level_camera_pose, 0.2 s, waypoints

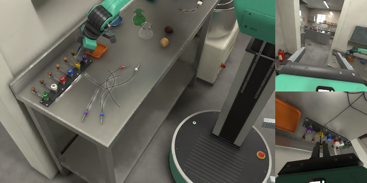R -247 840 861, -52 85 -8, 22 4 -98, 11. L 248 477 239, -98 7 18, 18 2 98, 110. Camera 1782, 0 78 62, 100 0 0
R438710465448585492522504402011 L562619310402507518518502598110

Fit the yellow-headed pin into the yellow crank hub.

R438711465448585492522504402000
